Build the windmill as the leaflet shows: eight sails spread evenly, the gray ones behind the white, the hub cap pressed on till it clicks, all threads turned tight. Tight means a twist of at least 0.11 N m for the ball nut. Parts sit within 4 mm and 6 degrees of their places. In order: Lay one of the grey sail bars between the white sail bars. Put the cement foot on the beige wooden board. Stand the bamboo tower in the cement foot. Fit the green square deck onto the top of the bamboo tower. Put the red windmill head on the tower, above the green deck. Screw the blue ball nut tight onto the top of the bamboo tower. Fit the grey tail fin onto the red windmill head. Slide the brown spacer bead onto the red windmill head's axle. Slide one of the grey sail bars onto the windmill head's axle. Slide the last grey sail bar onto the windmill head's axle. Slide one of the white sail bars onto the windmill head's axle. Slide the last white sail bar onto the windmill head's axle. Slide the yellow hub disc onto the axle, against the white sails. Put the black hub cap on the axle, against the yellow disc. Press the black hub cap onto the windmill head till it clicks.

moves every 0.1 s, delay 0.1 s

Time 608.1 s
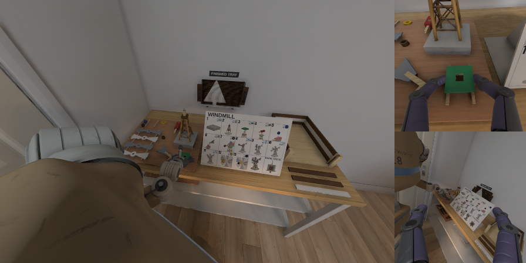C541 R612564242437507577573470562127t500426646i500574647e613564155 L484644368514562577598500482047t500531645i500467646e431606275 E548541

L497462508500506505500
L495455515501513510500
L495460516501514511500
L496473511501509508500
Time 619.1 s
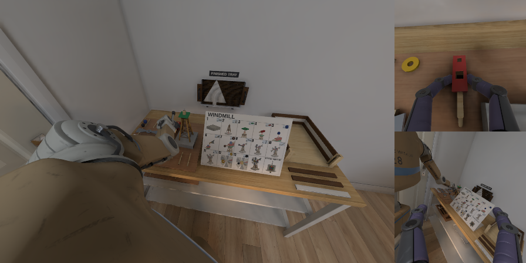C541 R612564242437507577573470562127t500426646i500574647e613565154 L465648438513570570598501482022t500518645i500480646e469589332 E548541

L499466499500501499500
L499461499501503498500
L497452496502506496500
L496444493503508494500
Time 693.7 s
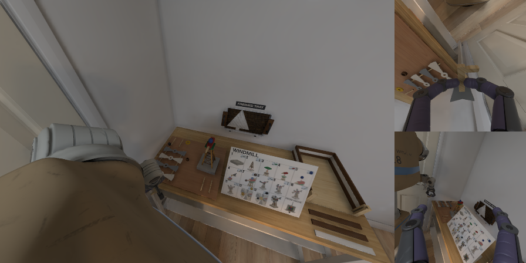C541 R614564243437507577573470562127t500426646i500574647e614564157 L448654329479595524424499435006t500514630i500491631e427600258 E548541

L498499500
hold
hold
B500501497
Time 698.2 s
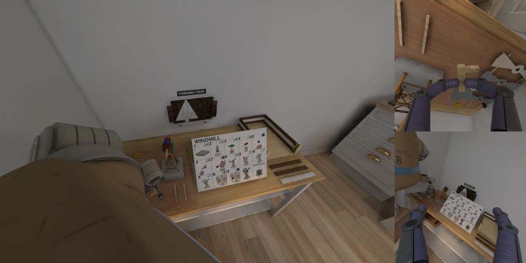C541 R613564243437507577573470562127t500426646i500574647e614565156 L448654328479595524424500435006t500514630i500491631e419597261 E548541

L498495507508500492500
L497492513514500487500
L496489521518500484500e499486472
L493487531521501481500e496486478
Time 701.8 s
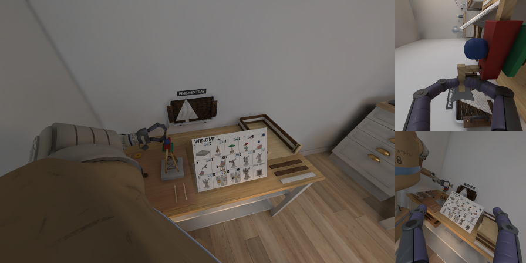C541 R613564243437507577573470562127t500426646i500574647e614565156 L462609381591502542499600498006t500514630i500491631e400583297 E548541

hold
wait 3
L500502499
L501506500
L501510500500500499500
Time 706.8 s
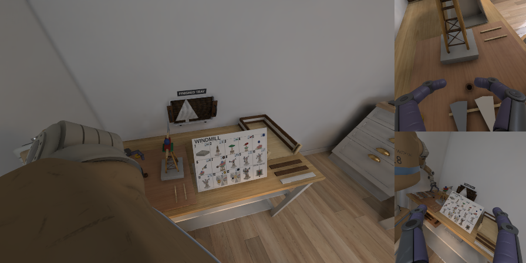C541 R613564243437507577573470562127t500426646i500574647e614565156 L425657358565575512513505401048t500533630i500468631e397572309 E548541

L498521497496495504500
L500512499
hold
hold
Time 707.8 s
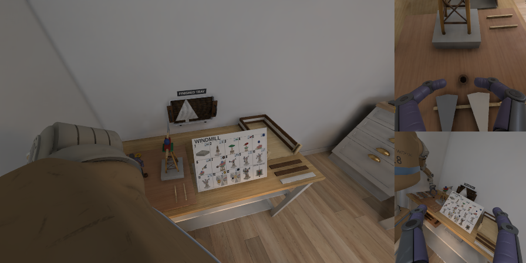C541 R613564243437507577573470562127t500426646i500574647e614565156 L424665357561579512519500402047t500532630i500468631e399575310 E548541

L507517496i500505500
L505517497t500494500i500505500
L503517498500500500500i500505500
L501513499t500495500i500505500
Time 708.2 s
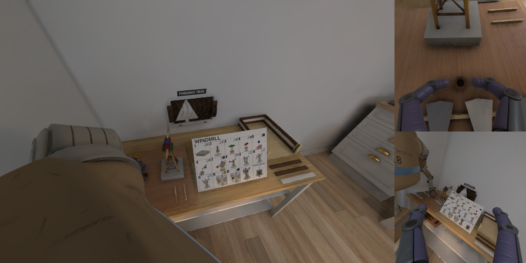C541 R613564243437507577573470562127t500426646i500574647e614565156 L427673355561578512519500402034t500525630i500475631e404579313 E548541

L499506499i500505500
Lt500498500i500505500
Lt500498500i500505500
L500499499t500497500i500505500
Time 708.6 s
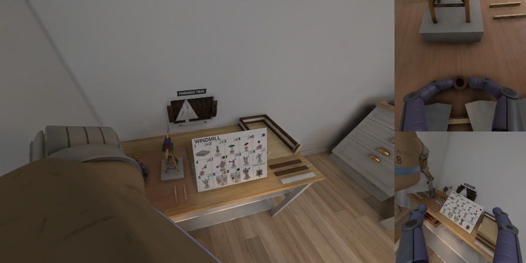C541 R613564243437507577573470562127t500426646i500574647e614565156 L426675355561579512519500402025t500522630i500481631e405580315 E548541

Lt500497500i500505500
Lt500499500i500502500
Lt500499499i500504498
Lt500497498i500507496
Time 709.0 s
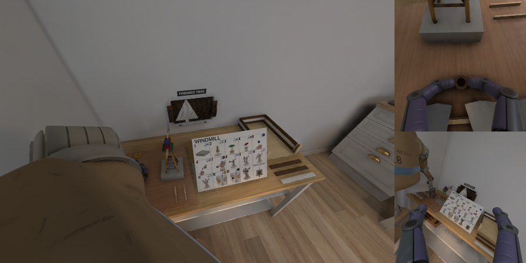C541 R613564243437507577573470562127t500426646i500574647e614565156 L426675355561579512519500402022t500521630i500483631e405580315 E548541

Lt500494496i500510494
Lt500494497i500509495
L500498500t500493497i500510496
L500491499
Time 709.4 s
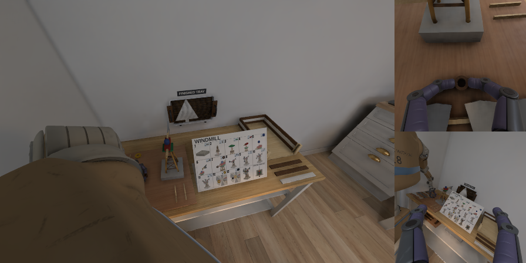C541 R613564243437507577573470562127t500426646i500574647e614565156 L426675355561579512519500402019t500520629i500484629e405580315 E548541

L500483499
L499475498
L500469499
L500465499
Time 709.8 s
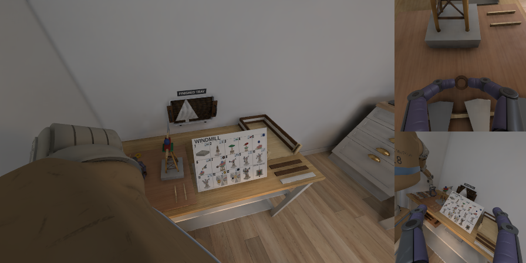C541 R613564243437507577573470562127t500426646i500574647e614565156 L426666355560579512519500402019t500520630i500485630e399576307 E548541

L500465499
L500472499
L500479499
L500488499
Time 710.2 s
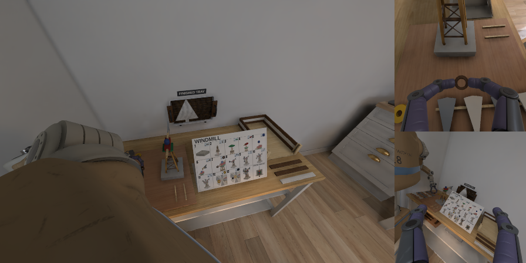C541 R613564243437507577573470562127t500426646i500574647e614565156 L426655356560579512519500402019t500520630i500485630e394572302 E548541

hold
hold
hold
B503498499
B511493496
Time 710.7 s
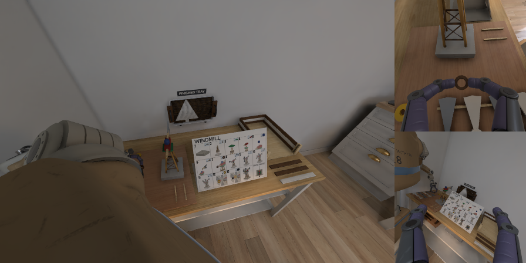C541 R613564243437507577573470562127t500426646i500574647e614565156 L426654355561579512519500402019t500520630i500485630e395572302 E548541

B519488493
B521487492
B515491494
hold
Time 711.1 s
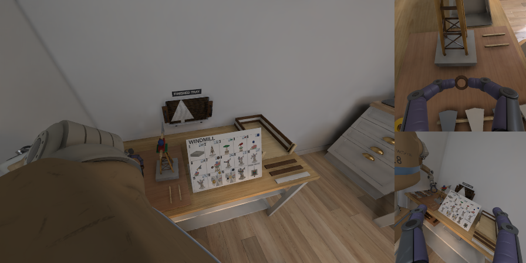C541 R613564243437507577573471562127t500426646i500574647e614565156 L426654355560579512519500402019t500520630i500485630e394572302 E548541

hold
hold
hold
L502499501
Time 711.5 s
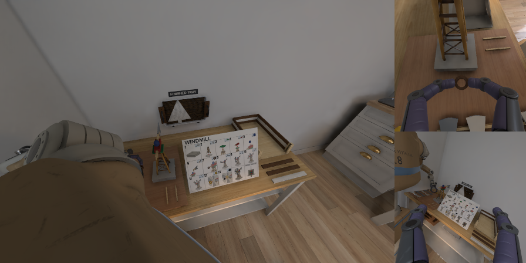C541 R613563243437507577573470562127t500426646i500574647e615565156 L426654355561578512519500402019t500520630i500485630e395572302 E548541

hold
hold
hold
hold
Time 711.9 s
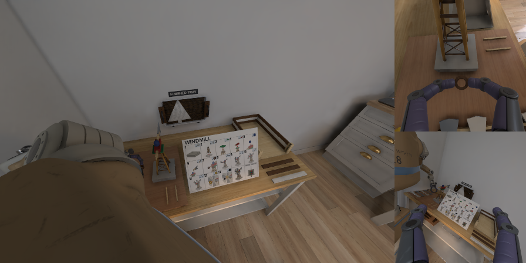C541 R613564243437507577573470562127t500426646i500574647e614565156 L426654355561579512519500402019t500520630i500485630e394572302 E548541

hold
L506497493
L513495487
L520494478
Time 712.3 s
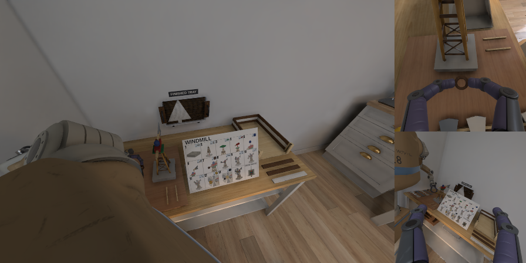C541 R613564243437507577573470562127t500426646i500574647e614565156 L428653354561579512519500402019t500520630i500485630e394573298 E548541

L526492473
L531491468
L533490466
L535490465
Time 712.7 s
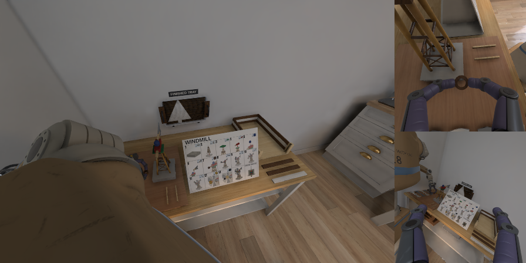C541 R613564243437507577573470562127t500426646i500574647e614565156 L439651343560579512519500402019t500520630i500485630e394577283 E548541

L536490465
L536490465
L534490466
L532490467
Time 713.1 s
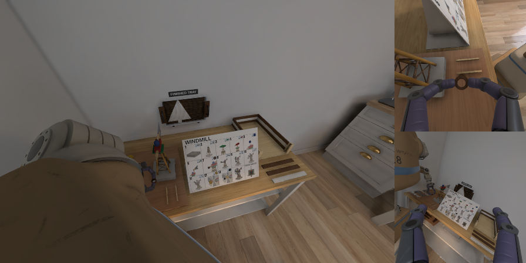C541 R613564243437507577573470562127t500426646i500574647e614565156 L454647329560579512519501402019t500520630i500485630e397579269 E548541

L527492471
L521494478
L515495485
L508497492
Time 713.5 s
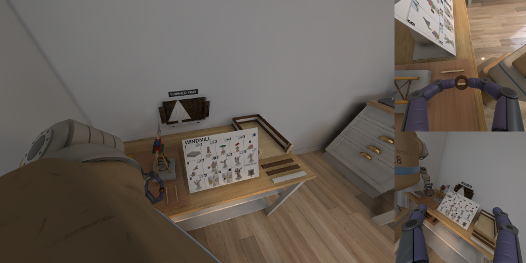C541 R613564243437507577573470562127t500426646i500574647e614565157 L465644318560579512519500402019t500520630i500485630e400581262 E548541

hold
L499499499
hold
B500500501
Li500509497 B499499510
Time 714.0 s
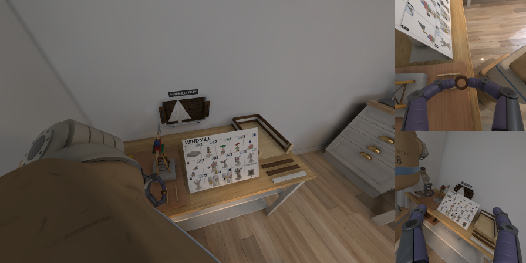C541 R613564243437507577573470562127t500426646i500574647e614565157 L466644316560579512519500402019t500520630i500485630e401581261 E548541

B498497527
B497495545
B497493557
L499499500 B497492563
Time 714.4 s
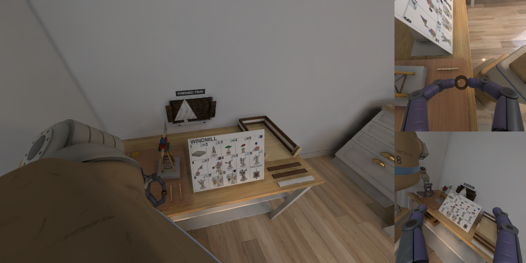C541 R613564243437507577573470562127t500426646i500574647e616565159 L466644316561579512519500402019t500520630i500484631e400581259 E548541

B497493562
B497495550
B498496534
B499498516
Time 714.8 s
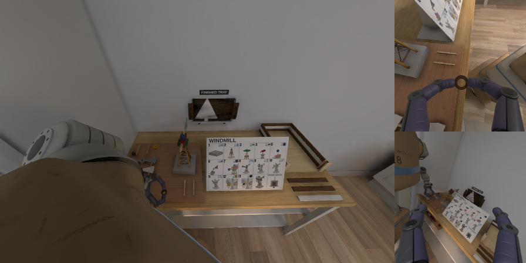C541 R613564243437507577573470562127t500426646i500574647e615565158 L466644317561579512519500402019t500520630i500484631e400581260 E548541

hold
hold
hold
hold
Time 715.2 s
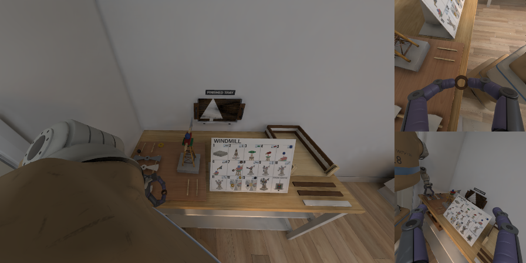C541 R613564243437507577573470562127t500426646i500574647e614565157 L466644317561579512519500402019t500520630i500484631e401581261 E548541

L501498505503501496500
L504497511506503491500
L507501522512506487500
L510506533517508485500
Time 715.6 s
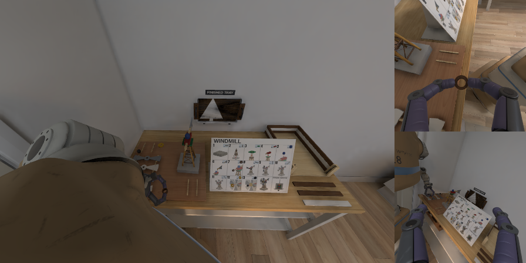C541 R613564243437507577573470562127t500426646i500574647e614565157 L468643320567573514516504401019t500520630i500484631e402583262 E548541

L513511540522509486500
L513514543526509488500
L513512539528509492500
L512507534529509496500
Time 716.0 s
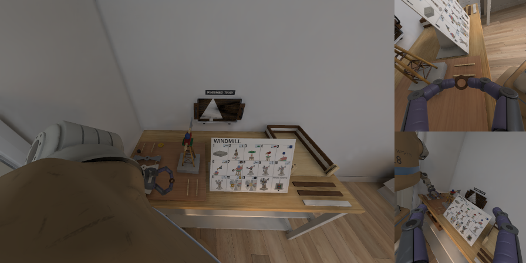C541 R613564243437507577573470562127t500426646i500574647e614565156 L474648336582552525507534406019t500520630i500484631e408592271 E548541

L511500527530508500500
L510494520530507502500
L510487512529505504500
L510480507529505505500
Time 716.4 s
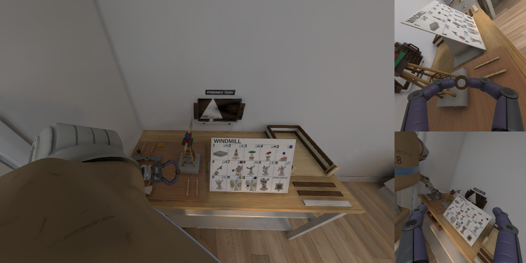C541 R613564243437507577573470562127t500426646i500574647e614565156 L479647347585539534497570428019t500520630i500484631e411595274 E548541

L508474501528503507500
L508470497529502509500
L507467494529501511500i500510495
L506465492528499513500
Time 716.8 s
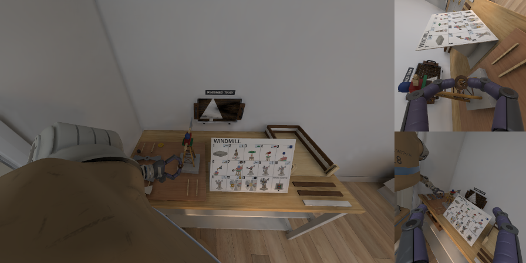C541 R613564243437507577573470562127t500426646i500574647e614565156 L483636348583532545485591463019t500520630i500484631e411593265 E548541

L505466492526497514500
L505471492524496515500
L504477495522495516500e521498468
L502485500518495516500e524501474
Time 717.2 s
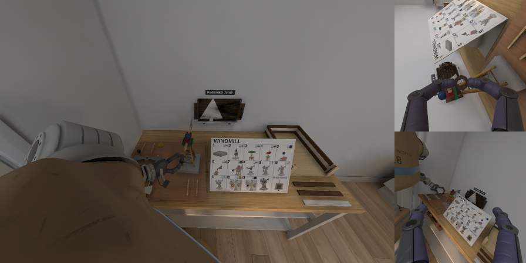C541 R613564243437507577573470562127t500426646i500574647e614565157 L485623346574530560465594496019t500520630i500484631e417591251 E548541

L502492506512496512500e519505487
L501496510507497507500
L501499515
L501499516
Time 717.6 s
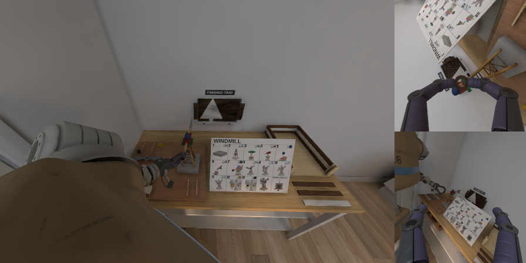C541 R613564243437507577573470562127t500426646i500574647e614565157 L486620349566531569451587508019t500520630i500484631e422593249 E548541

L500499512
L499499504
hold
hold
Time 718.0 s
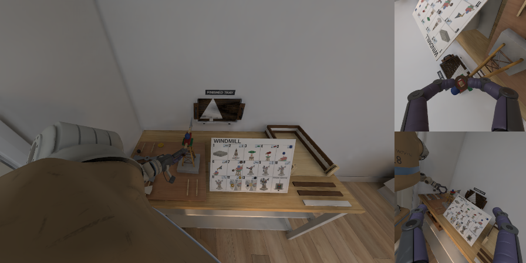C541 R613564243437507577573470562127t500426646i500574647e614565156 L486620352566531569451587508019t500520630i500484631e422595252 E548541

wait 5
L498500500
hold
hold
hold
